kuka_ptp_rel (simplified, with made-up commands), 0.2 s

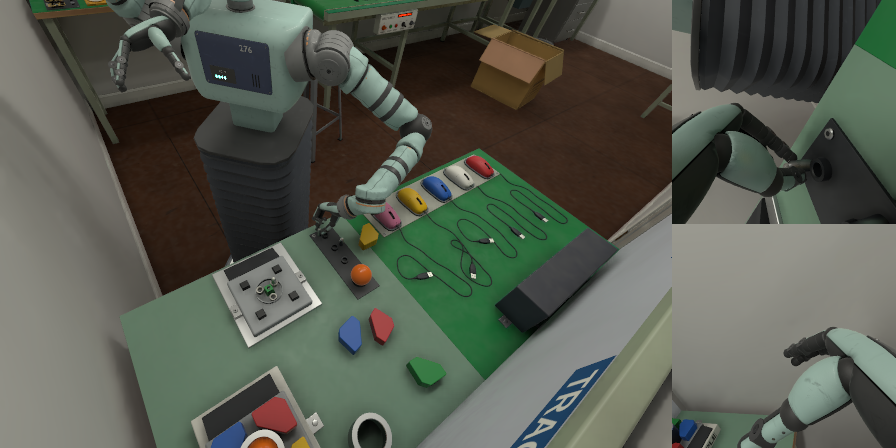R joints 140 45 -90 131 109 -111 -134, 380 3 460, 68 51 -53, 60 -80 0, 81, tips 13 -10 103, 18 89 104, 3 90 105. L joints -7 61 -11 113 124 -85 -95, 287 293 29, 38 -26 -89, 56 83 0, 2, tips 13 -28 105, 14 -48 106, 6 -37 60. Torso joints 358. Base. Camera 829 383 742, -63 -5 -78, -20 98 9

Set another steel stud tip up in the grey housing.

L: PTP_REL {A1 0.29, A2 1.30, A3 0.57, A4 1.20, A5 1.11, A6 0.04, A7 1.23}
L: GRIP(0.0)
